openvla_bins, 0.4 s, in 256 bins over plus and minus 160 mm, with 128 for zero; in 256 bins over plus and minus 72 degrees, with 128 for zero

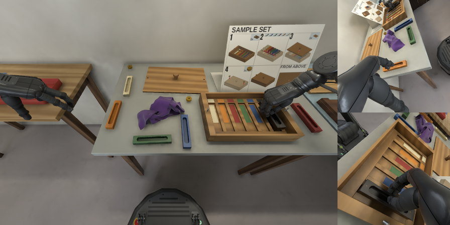R 432 1 535, 18 61 77, -98 10 15, 2, tips 15 38 124, 24 55 126, 6 56 126, -10 43 56, -22 42 51. L -378 -3 391, 0 60 80, -94 28 -21, 96, tips 15 12 123, 23 -106 124, 6 -106 125, -10 -40 66, -21 -38 60. Base. Head 0 43. Camera 466, 0 -60 -80

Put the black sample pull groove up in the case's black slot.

125 131 129 132 127 129 0 128 128 128 128 128 128 128 128 128 128 128 128 128 128 128 128 128 128 128 128 128 255 128 128 128 128 128 128 128 128 128 128 128 128 128 128 128 128 128 128 128 128
